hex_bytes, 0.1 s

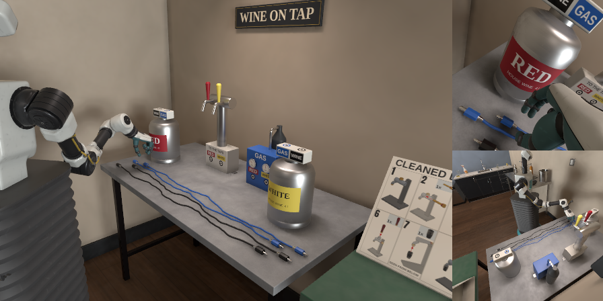R -412 540 1563, -3 99 15, 74 -8 67, 30, tips 15 24 125, 24 69 125, 6 69 125, -10 40 66, -21 39 59. Base. Camera 1363, 0 32 95, 100 -1 0

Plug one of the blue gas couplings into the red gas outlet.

801822847800800800B0280080E800800800800800800800800800800800800800800800800
